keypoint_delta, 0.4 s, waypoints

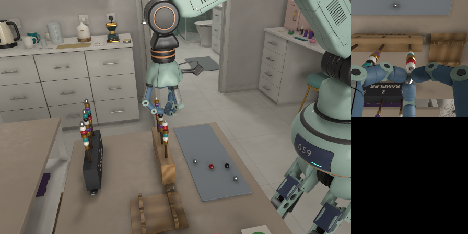R -35 344 650, 0 100 0, -32 0 -95, 8, tips 0 -12 132, 10 6 132, -11 5 132. Base. Camera 562, -1 48 88, 100 3 0

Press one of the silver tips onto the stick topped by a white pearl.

R494499499497501491502501506t500505497i492496494m508496495
